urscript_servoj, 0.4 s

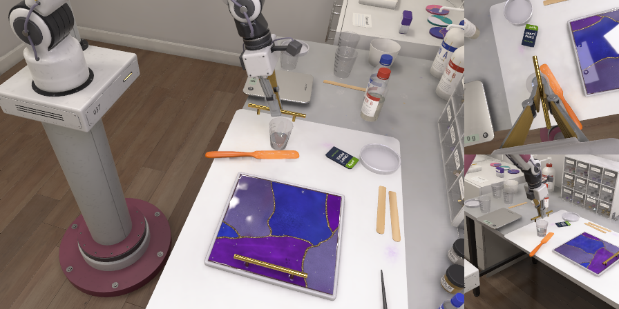R joints -5 34 100 -3 28 7, 627 42 137, 32 0 -95, 0 -100 0, 8. Camera 737 -727 721, -20 69 -70, 96 30 2
servoj([-0.0792, 0.5851, 1.7427, -0.0486, 0.4893, 0.1137])
rq_move(240)

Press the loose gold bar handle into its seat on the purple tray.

servoj([0.1074, 0.6945, 1.5506, 0.0666, 0.5631, -0.1729])
rq_move(255)
